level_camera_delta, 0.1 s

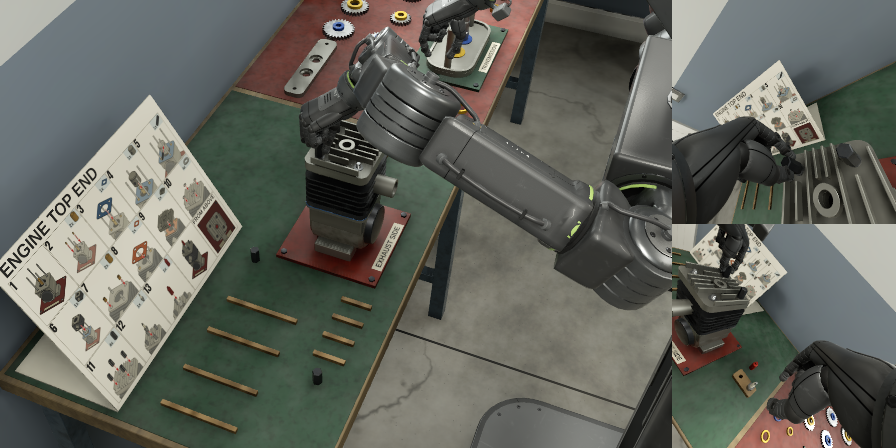R 186 882 1243, 0 100 0, -99 0 13, 15, tips 13 20 104, 13 59 105, 5 36 62, -8 34 55, -18 33 50. L -21 913 1033, -3 100 -1, 100 3 6, 0, tips 7 -31 105, 20 -48 106, 6 -38 58, -8 -35 52, -18 -34 47. Base. Camera 1954, 0 73 68, 100 -1 0

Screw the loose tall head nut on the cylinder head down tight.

R500500500500500500499t499500500i499500500m500500500r500500500l500500500 L500500499t495500500i505500500m500500499r500500500l500500500 B500500500
